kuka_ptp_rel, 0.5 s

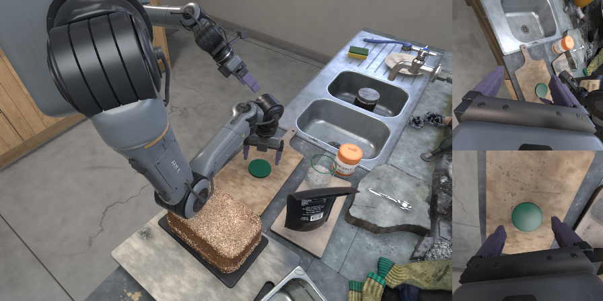R joints 6 -2 -40 88 33 -94 131, 393 -25 78, 0 0 -100, 83 -55 0, 94. L joints 2 49 -28 129 -42 -51 -77, 424 170 238, 58 -28 -76, -2 -94 33, 94. Torso joints 747. Base. Camera 67 -578 817, 23 63 -74, 94 -34 0

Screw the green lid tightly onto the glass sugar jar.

R: PTP_REL {A1 -0.85, A2 -1.15, A3 1.35, A4 -2.48, A5 -0.42, A6 2.82, A7 -0.87}
L: PTP_REL {A1 -0.03, A2 -0.02, A3 -0.04, A4 0.03, A5 0.04, A6 -0.06, A7 -0.03}
